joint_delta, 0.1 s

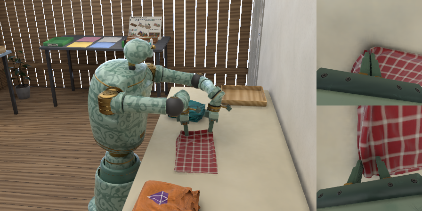R joints 104 -4 -104 101 -128 94 61, 396 84 21, 14 -1 -99, 30 -95 5, 34. L joints 91 25 -79 89 125 -118 -61, 528 99 51, -11 -4 -99, 29 -96 1, 2. Torso joints 222. Base. Camera 857 -1534 919, -33 85 -40, 94 35 -3

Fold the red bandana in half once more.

R493497494494495494501500 L500500500500500500500498
